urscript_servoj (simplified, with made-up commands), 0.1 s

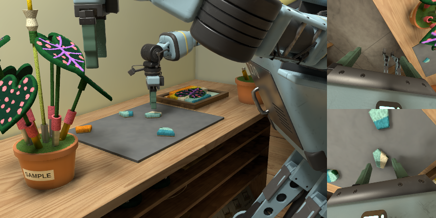R joints 79 80 -68 113 -102 78 28, 408 -435 65, 1 1 -100, 8 -100 -1, 57. L joints 130 48 -74 90 100 -115 45, 512 305 373, -1 -1 -100, 0 -100 1, 110. Torso joints 410. Base. Camera 412 973 470, -3 -96 -29, -100 4 -2
right: servoj([1.3816, 1.3917, -1.1916, 1.9672, -1.7733, 1.3635, 0.4967])
right: rq_move(122)
left: servoj([2.2606, 0.8398, -1.2990, 1.5692, 1.7478, -2.0104, 0.7918])
left: rq_move(0)
set_torso([0.410])
set_base([0.000, 0.000, 0.0000])

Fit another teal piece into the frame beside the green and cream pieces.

right: servoj([1.3807, 1.3808, -1.2254, 1.9521, -1.7945, 1.3412, 0.5035])
left: servoj([2.2579, 0.8399, -1.3001, 1.5692, 1.7469, -2.0086, 0.7913])
